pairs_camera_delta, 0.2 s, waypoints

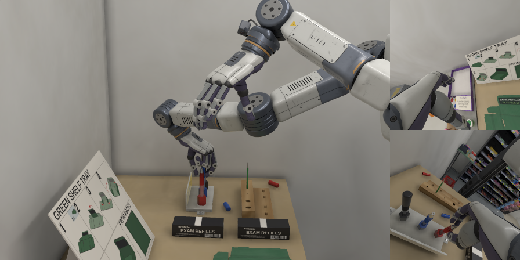R 22 134 1710, 1 96 28, 99 3 -13, 20, tips 15 30 124, 24 64 125, 6 64 125, -10 40 65, -22 39 59. L 60 -23 1066, 0 96 27, 92 -11 38, 96, tips 15 12 123, 21 -106 124, 4 -106 125, -13 -107 122, -28 -104 102. Base. Camera 718, 0 -96 -27

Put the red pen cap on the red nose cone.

R: position x=+0 y=-9 z=-2 thumb thumb_x=+0 thumb_y=+0 thumb_z=+0 index index_x=+0 index_y=+0 index_z=+0 middle middle_x=+0 middle_y=+0 middle_z=+0 ring ring_x=+0 ring_y=+1 ring_z=+1 little little_x=+0 little_y=+0 little_z=+0 | base forward=+0 left=+0 turn_left=+0.0
